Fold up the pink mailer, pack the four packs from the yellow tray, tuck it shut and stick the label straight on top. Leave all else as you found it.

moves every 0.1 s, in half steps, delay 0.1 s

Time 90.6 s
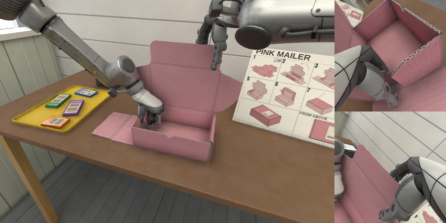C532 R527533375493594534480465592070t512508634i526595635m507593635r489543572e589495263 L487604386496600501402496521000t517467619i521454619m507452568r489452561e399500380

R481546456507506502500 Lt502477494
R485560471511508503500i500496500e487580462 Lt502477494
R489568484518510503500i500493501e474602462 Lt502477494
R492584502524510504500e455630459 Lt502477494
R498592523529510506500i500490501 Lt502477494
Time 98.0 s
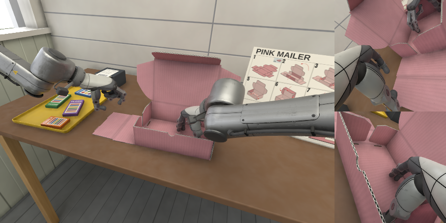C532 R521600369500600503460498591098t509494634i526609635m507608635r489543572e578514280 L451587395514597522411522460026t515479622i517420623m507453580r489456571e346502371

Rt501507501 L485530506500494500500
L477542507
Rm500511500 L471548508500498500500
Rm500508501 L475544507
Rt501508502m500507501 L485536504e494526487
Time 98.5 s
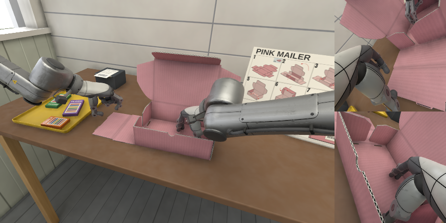C532 R521601369501600502460498591102t509493633i526609635m507614634r489543572e577514281 L447596397513597522412522457026t515479622i517420623m507453580r489456571e343509367

Rm500506501 L495530504e502524491
Rt501508502m500505501 L500526500e504522493
Rm500504501 L506516498e508514498
Rm501503502 L510506499e509506504
Rm501502502 L516504498t500500501e512506505
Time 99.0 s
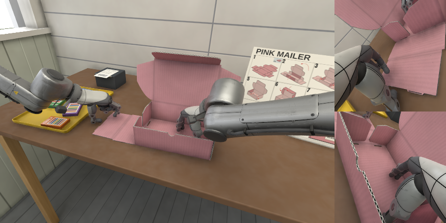C532 R521601369500600502460498591102t509493634i526609635m507614635r489543572e577514280 L445603397513597522412522457026t515479621i517420623m507453580r489456571e343514365

Rm501501502 L516504498e511506503
Rm501500501 L510498497e505500503
Rt501509501 L502492499e499494502
R500530494m500499501 L492494502t500499501
Rt502510502m500498502 L487498504
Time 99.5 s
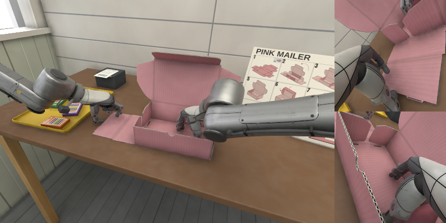C532 R521601370500600503460498592102t509492633i526609635m507613635r489543572e577514280 L447602396513597522412522457027t515479622i517420623m507453580r489456571e344514366

Rt502511502 L488506503
Rm500497502 L496510501t500500499
Rt502512502m500496502 L506508500
Rm500495502 L512506499
Rt502512503m501494503 L512504499
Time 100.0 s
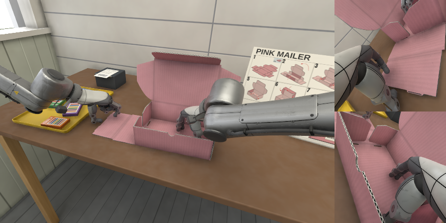C532 R521601369500600503460498591103t509492633i526609635m507613635r489543572e577514280 L445603397513597522412522457025t515478621i517420623m507453580r489456571e343514365

Rt502513503 L512502497
Rm501493503 L508496498t500500501
Rm500492503 L506486498
Rm500492502 L504480499t500500501
Rt502514503m500491502 L504476499
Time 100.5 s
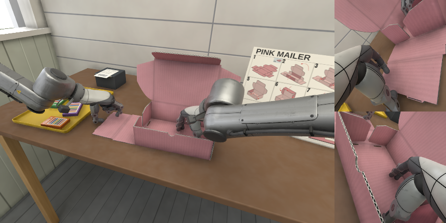C532 R521601370500600503460497592102t509492633i526609635m507612635r489543572e577514280 L447601396513597522412522457027t515480622i517420623m507453580r489456571e344514366

L504472499t500498500
Rm500490502 L506468498
L510464497e506466515
Rm501489503 L513460496
Rt502515503 L518456497
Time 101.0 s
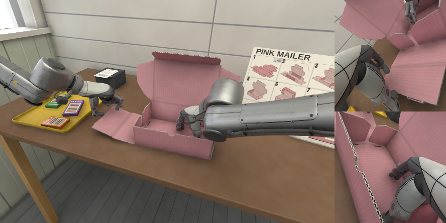C532 R520601370500600503460498591102t509491633i526609635m507612635r489543572e577514280 L448593396514597522412522457027t515480623i517420623m507453580r489456571e344507369

Rm501488503 L522456496
L527452494t501498499
Rm500487502 L533450493
Rm500486502 L541450490t501497499e531460522
L547452489e536462523
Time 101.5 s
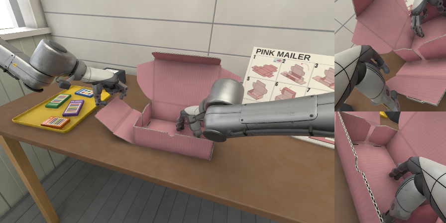C532 R521601370500600503460497592102t509492633i526609635m507612635r489543572e577514280 L454581395514597522412522457027t515480622i517420623m507453580r489456571e348497373

Rm500486502 L551456488e542472521
Rm501485503 L554460486t501496499e548474522
L558466485e552478521
L560472485e553486518
Rm501484502 L564480484e557492517
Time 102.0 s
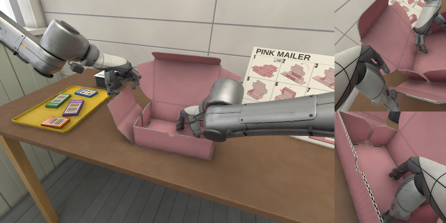C532 R520601370500600503460497591102t509492633i526609635m507611635r489543572e577514280 L466570392513597522412522457026t515479622i517420623m507453580r489456571e359489378

L565490486t500498501e565502515
Rm500483502 L561500487e557512511
L549506488t500500501e550516507
Rt502516503m500483502 L500514500e498512499
Rm500482502 L446520514e445512489
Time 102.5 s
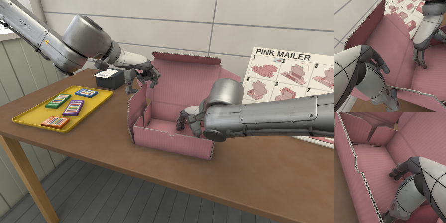C532 R520601370500600503460497591102t509491633i526609635m507611635r489543572e577515280 L483567387513597522412521457024t515477622i517420623m507453580r489456571e374489382

L416526520t500501500e424512482
Rm500481502 L412530521e419512478
L413536523e419514473
L416538518498496499500t500501500
Rm501481501 L421534502485484492500
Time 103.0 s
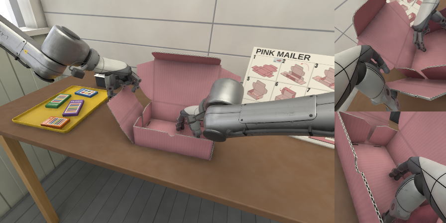C532 R520601370500600503460497591102t509492633i526609635m507611635r489543572e577514280 L463574392513597522412522457025t515478622i517420623m507453580r489456571e355492377

Rm501480501 L430528482474468482500
Rt502516502 L441522467466458476500
L449518459462452476500e436540452
Rm500480501 L452518456461450474500e443536452
L454518455461452474500
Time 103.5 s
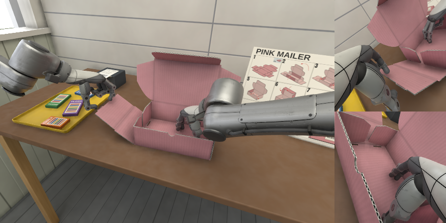C532 R520601370500600503460497591101t509492633i526609635m507610635r489543572e577514280 L445581386525597504434520428026t515479622i517420623m507453580r489456571e335502365

Rt502516503m500480502 L457516458464456477500
Rt502516503m500481502 L465514464472464481500
Rt502516503 L479510479484478488500
Rt502516503
Rm500483502
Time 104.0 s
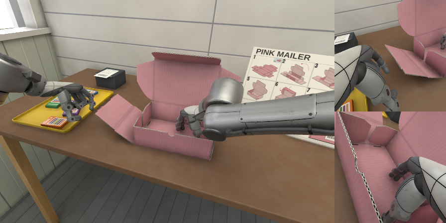C532 R520601370500600503459498591099t509493633i526609635m507607635r489543572e577514281 L435584376545589490466506406026t515479622i517420623m507453580r489456571e323510352

Rm500484502
L502500499
Rm500485502
L501500498
Rm500486503
hold
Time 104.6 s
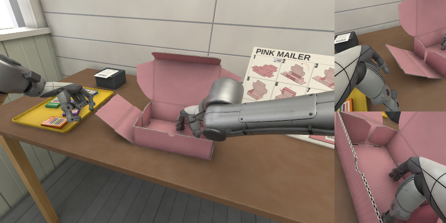C532 R520600370500600503459498591098t509493634i526609635m507607635r489543572e577514281 L435584376545588490467506406026t515479622i517420623m507453580r489456571e322510352

Rm500487503
Rt502514502 L502500499498500501500
Rm500488502
Rt502513502 Lt500501501i500498502m499500501
Lt499506506i500491508m499499513
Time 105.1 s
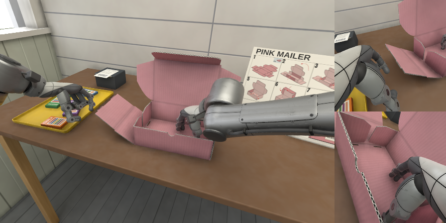C532 R520600370500600503459497591097t509494634i526609635m507607636r489543572e577514280 L435585375545588489467505406026t515479622i517420623m507453580r489456571e323510352

Rm500489501 Lt496516511i502480512m498486536
Lt495526510i505474509m499454550
Rm499490501 Lt496523505i506479503m501440540
Rt502513502 Li507490500m502453518
Rm499491502 Lt499506498i504497499m502475502
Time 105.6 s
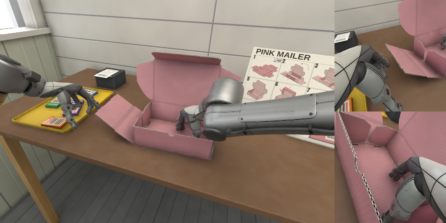C532 R520600370500600503459498591098t509494634i526609635m507607635r489543572e577514281 L435585375545588489467505406085t510504635i521391636m505413633r489456571e323510352

hold
Li501499500
Rt502512502m500492502 L510508497501500502500m500498500
R504532491m500492503 L520522496t500501500
Rm500493503 L530524496501504502500t501496501i500505501m500504500
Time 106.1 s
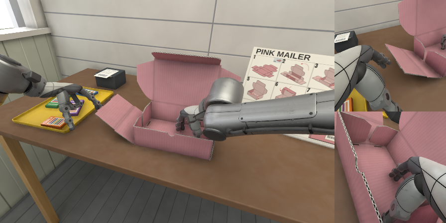C532 R520600370500600503459498591097t509494634i526609635m507607635r489543572e577514281 L436585375545589489467505406104t509510633i526387635m507388635r489456571e323511352

R504534491 L536514494502506501500t501489502
L537494498506512500500t501496501i500501500m500501500e524504518
Rm500494502 L535470500512522499500i500501499m500502500e516484520
R504536491 L537460504515530496500t500492501i500504501m500506501r500500499e512476519
Rm499495502 L540460507517536495500t501477501i499511502m500513500r500500497
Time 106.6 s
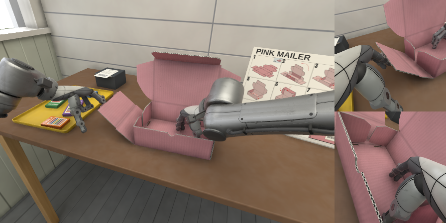C532 R520600370500600503459498591097t509494634i526609635m507607635r489543572e577514281 L444586374544589489458510410097t510504634i526392636m507390635r489456571e329514356

L542466509517540495500t501463499i499517502m499519499r500500497
R504538491 L543474511519542494500t501466496i499518500m499518498r500500497
Rm499496503 L546480510521546494500t500479495i500516498m500515498r500500497
L554486507523546493500t497522500i502496498m501495501r500500504
Rm500497503 L557492504521544494500t496523502i502495498m501496502
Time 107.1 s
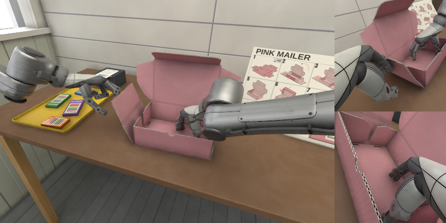C532 R520600370500600503459498591098t509494634i526609635m507607635r489543572e577514281 L456577376544589489428527436033t516465632i524415637m506415634r489456567e334510361

L557496502522544496500t496522501i502490498m500493501r500500504
Rm500498503 L559500502520544498500i501494499m500498500
L560504499518542499500i501494500
Rm499499503 L557510496520540505500t500498500i500501500m500503500
Rt502511502 L552514493520540513500
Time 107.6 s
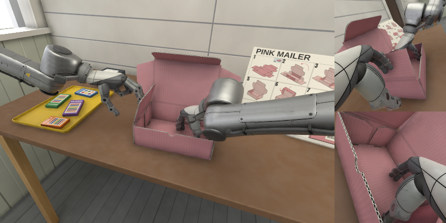C532 R520600370500600503459498591098t509494634i526609635m507607635r489543572e577514281 L471577377542590489411539478066t512490634i526408634m507408635r489456571e347513368

L546520495520540519500t501495500i500504501
Rm499500502 L541526499519540524500t501495500i500505501m500504500
L532526501515532523500i500506501m500504500
Rm499501502 L520520505509520518500i500501500m500501500
L510514505506512515500t501488499i500505500m500505500r500500498
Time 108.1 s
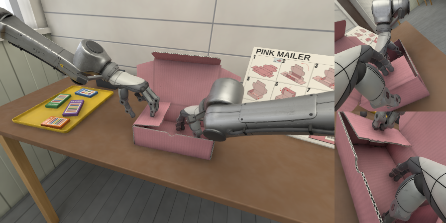C532 R520600370500600503459497591098t509494634i526609635m507607635r489543572e577514281 L482582376524597494405525517053t513484634i526415635m507416634r489456571e371501379

Rm499501502 L505514505505506517500t502475495i499511498m500510498r500500497e545468512
Rm499502502 L503516503506504521500t503464490i498519497m499517496r500500497e556456513
L502520499505502526500t503470490i498517497m499517496r500500497
L503520497506500527500t502473490i499515497m499515496r500500497
Rm499503502 L505524495505500526500t502474491i500511497m500512497r500500497
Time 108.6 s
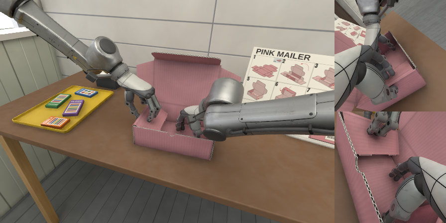C532 R520600370501600503459498591097t509494634i526609635m507607635r489543572e577514281 L482586377507600499403507525021t516466631i524429634m506428632r489456568e385490383

L503526495506500519500t501478493i500508498m500509498r500499497
L503522495504500513500t500484496i500503500m500503500r500499497
Rt502511503m499504502 L499524496501500512500t500491498i500499501m500499501r500499497
L498528499501500512500t499496500i500496502m500497502r500499497
L496526499500500508500t499501500i500495501m500497502
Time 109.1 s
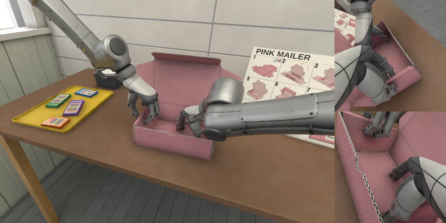C532 R520600370501600503459498591097t509495634i526609635m507608635r489543572e577514281 L481589377490599503404490525013t517463631i525434633m506433632r489455563e399479383

Lt499504501i500496501m500497502r500499498
Rt501508501m499504502 L494512502501500502500t499505501i501497501r500499499
Rt501507501 L494508502t498505502i501498501m501498501r500500501
Rt501506501 L494506502t500495499i500503499m500503499r500501503
Rt501506501 Lt501481494i499510497m500510497
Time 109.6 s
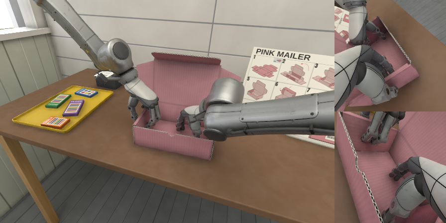C532 R521600370500600502459498591096t510496635i526609635m507608635r489543572e577514281 L480592377487599504404486525025t516468633i525426635m506427634r489454560e402479382

Rt501505501 L496504499t503471488i498516495m499516494r500500501
Lt502477490r500499499
Rt501504500m499505501 Lt502476490i498516496m500517494r500499498
R501500502500500500500 L499500502500500500500t502476490r500499498
Rt501504500 Lt502476490
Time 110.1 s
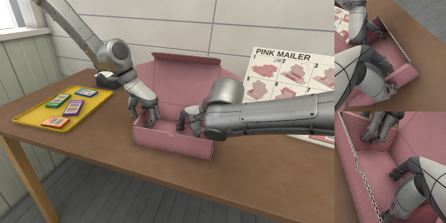C532 R521600370500600503459498591097t509495634i526609635m507608636r489543572e577514281 L480592377487599504404486525016t517461631i525429634m506428634r489454562e402479383

R497504503t500501500m499502500 Lt502475489m499516494
Rt500498500m500497499 Lt502474488
Rt500497500m501496499 L496502495t502474488
Lt502474489
R500508494t499496500 Lt502474488
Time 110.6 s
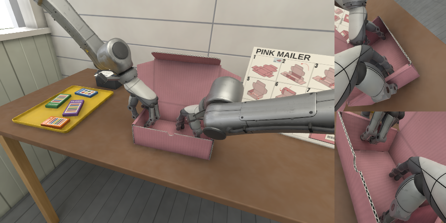C532 R520600370500600502459498591096t510497634i526609635m506610636r489543572e577514281 L480592378487599504404487525015t517462632i525430635m507429634r489453561e401478383

R500524485498502501500 L492504494t502474488
R502538479494502502500t499496499 L490506493498498501500t502474488
R503540480 Lt502475489
L493504498498500501500t502475489
R504538486t500497499i500500501m500496502 Lt502476489
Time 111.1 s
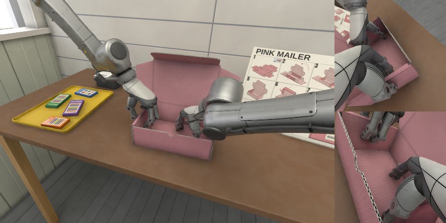C532 R520601369500600501459499591100t509494634i526609635m507612634r489543572e577514281 L479592377488599504404488524015t517461632i525430635m507429634r489453561e400479383

Rm500496503 L496504499498500499500t501476489
Rm500495503 L496502499t501476489
L496502499500500500500t501476489
Rm500495503 Lt501477489
Rm500494503 Lt501477489
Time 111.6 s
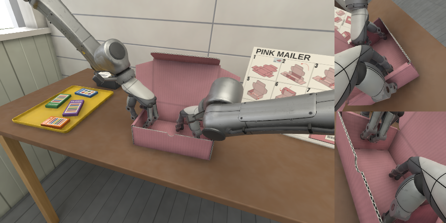C532 R520601370500600502459499591100t509493634i526608636m507611634r489543572e577514281 L479592377490599503404489524013t517460631i525430635m507430634r489453561e398480383

Rm500494504 Lt501477490
Ri500500499 Lt501477490
Rm501493503 Lt501477490
Lt501478490
Rt500499500i500501500 L498502499498500501500t501478490
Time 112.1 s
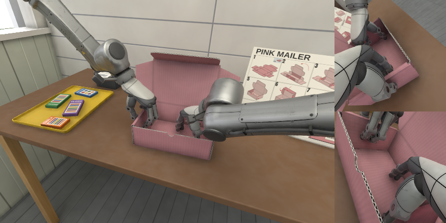C532 R520601370500600503459498591100t509493633i525608635m507611635r489543572e577514280 L479592377490599503404489524013t517459631i525430635m507430634r489453561e398480383

Rm500492503 L495498497497500497500t501478490
L493496498498500492500t500478490
L492492500497500490500t501475489i498518494m499518493
L492488500497500488500t501476489
Rm500492503 L494488500497500488500t500477489i498518494m499518493
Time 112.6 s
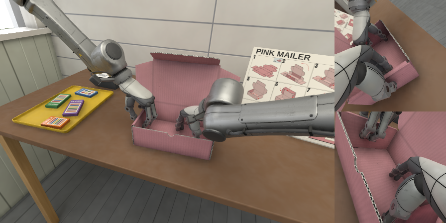C532 R520601370500600503459497591101t509492634i526609635m507610635r489543572e577515280 L478591377495600501403495525008t518457631i525432635m507432634r489453561e392484383

Rt500501500 L494486502497500488500t500478490
L494486502497498488500t500478490i498516495m499516493
R506540484 L492486502496498487500t500479490i498517494m499517492
Rt500502500 L492486502496500487500t499479489
Rm499492502 L493486504499500488500t502478488
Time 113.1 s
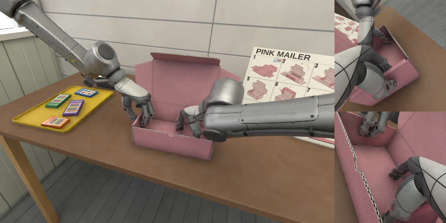C532 R520600370499600503459497591101t509492633i526609635m508610635r489543572e578515280 L478591377505600498403506525003t518453631i525433635m505434635r489453561e382492382

Rm498491502 L493486506500498492500t502478488
L495488504t502479489
Rt500503501 L495496504t502479489
Rm498490503 L497502505500500500500t502479489
L497508505501500502500t502479489
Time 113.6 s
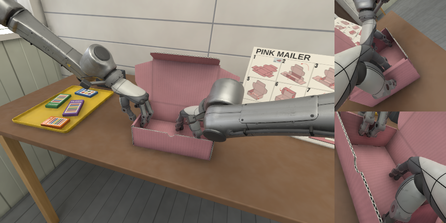C532 R520601369500600503459498591101t509492633i526609635m508610635r489543572e577514280 L477591377511599497404511525003t518453630i525433635m505433636r489453561e377497381

Rm498490503 L497516503t502479489
Rt500503501m498489503 L497522503501498504500t502479489m501517492
L497528505t502479489
Rm498488503 L495528504t502479489
Rm498488502 L495528504t501479490
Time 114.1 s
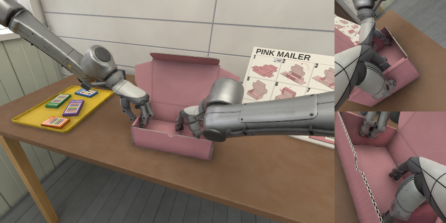C532 R520600369500600503458498591100t509493634i526609635m507611635r489543572e577514281 L477592377510600498404510525002t518452630i525434635m507434635r489453561e379497381

Lt501480490
Rm498487502 Lt501480490
Lt501480490
Rt501504500m499487502 Lt501480490
L497526503t501484493i498513495m499513494
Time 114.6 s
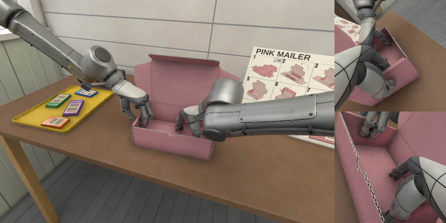C532 R520601369500600503458497591101t509493634i526609635m506610635r489543572e577514281 L477592377510599498404510525002t518452629i525434635m507434635r489453561e378498381

R507538488t501504501 L496520501t500495498i499504499m500505499
R507534488t501505501 L496514501t500501500i500499500m500500501
Rm499486503 L498508499499500504500m500499500
L499502498t500501500
Rt501506502 L499496496t500501500i500500499m500500499
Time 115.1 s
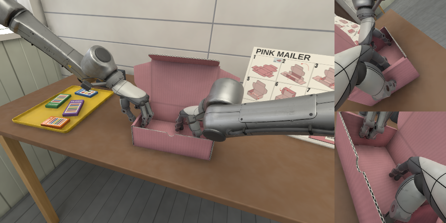C532 R520601369500600503458498591101t509492633i526609635m507610635r489543572e577514280 L477592377509600498404510525006t518454630i525432635m507432636r489453561e379497381

Rt501507502 L501486496t500502500i500499500m500499500
L501468498t499508502i500495500m500496500r500501502
Rt501507502m498486502 L500450500500498500500t497515503i500490500m500491499r500501505
L499442502496492499500t497519504i500489500m500489500r500501506
Rt501508502 L493440506492484500500t497516502r500501506
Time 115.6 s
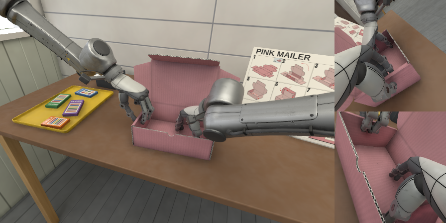C532 R520601369500600503458497591101t509492633i526609635m507610635r489543572e578514280 L477586376508600498403509524019t517462631i526426635m507427635r489454563e379489382

Rm498485502 L484454511485468500500t498510501i500497500r500501505
L476470517479452498500t499506500r500502504
L473482520476446496500
L470488519476446496500
L470490519476446496500r500500501
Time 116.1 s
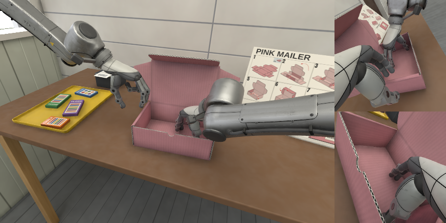C532 R520601369500600503458497591101t509492634i526609635m507610635r489543572e578514280 L472574379513598486401511489044t514479634i526418635m507419635r489457571e370480382

Rm499484502 L470490519476446496500
L470490517476446496500
L470490517476444496500
L471490517476444496500e473486491
Re494512502 L472492518477446498500e479484493
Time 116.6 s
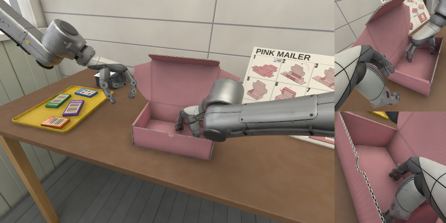C532 R520601369500600503458497591101t509492634i526609635m507610635r489543572e578514280 L464571384525593475418507443045t514480634i526418635m507419635r489457571e358478379

L479492527477452498500e486490494
L485494535479458500500e493486498
L500498556486472502500e516482506
Rm499483502 L517502574490486503500
Rt501508501 L531502579492494502500
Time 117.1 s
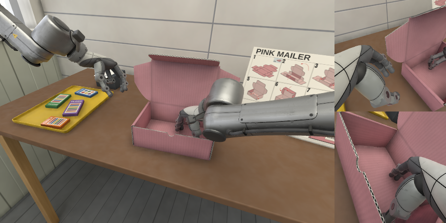C532 R520601369500600503458497591101t509492634i526609635m507610635r489543572e577514280 L459569393540586470453491412045t514480634i526418635m507419635r489457572e355474378

L537504564492498500500
L543502527494504493500
Rm498483502 L547502489497508488500
Rt501509502 L519506459505508488500
Rt501510502 L492506442516510489500
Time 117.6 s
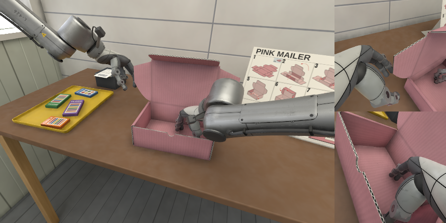C532 R520601370500600503459497591101t509492633i526609635m507609635r489543572e577514280 L469570404543582463452486413045t514480634i526418635m507419635r489457572e365476381

L482506438524518491500i500501500
L491510440531526491500
Rt502511502 L508510450538530493500t500500501i500504500e475558484
Rt502511503 L522508460542534494500i500506500e493554490
Rm499482502 L532504468544534494500i500506500e499558490
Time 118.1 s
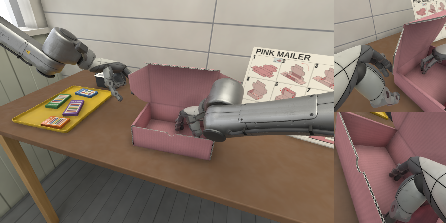C532 R520601369500600503458497591101t509492633i526609635m507609635r489543572e578514280 L467572391544587476436511424047t514480634i525415636m507418635r489457572e352491376

Rt502512503 L538502474543534492500i501506500e503562489
L544500485543534490500e504574484
L549500496544532487500e503594474
L553500504546526485500i501498500e510604468
L557498509546520487500i500497500
